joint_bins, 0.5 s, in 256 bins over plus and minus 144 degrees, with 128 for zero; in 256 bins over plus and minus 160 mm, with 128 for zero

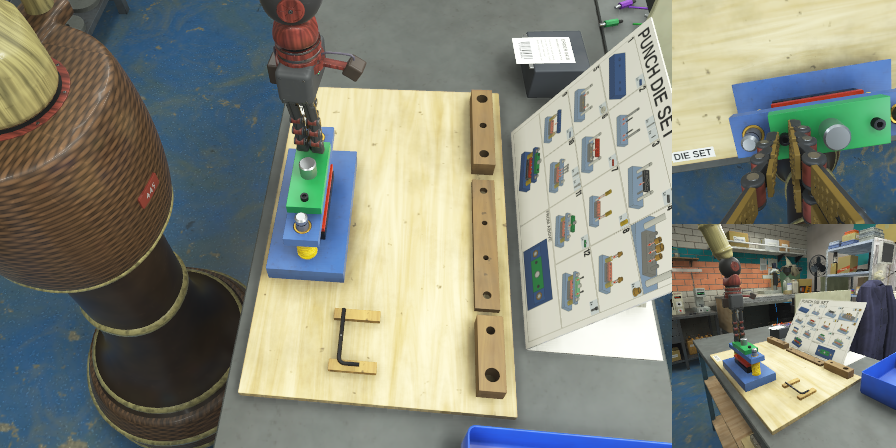R joints -18 7 47 102 0 23 -165, 454 134 1030, 1 0 -100, 6 -100 0, 10. Torso joints 421. Base. Camera 713 -472 1774, -19 51 -84, 96 28 -5

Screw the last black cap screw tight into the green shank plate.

128 128 128 128 128 128 184 15 128 128 128 128
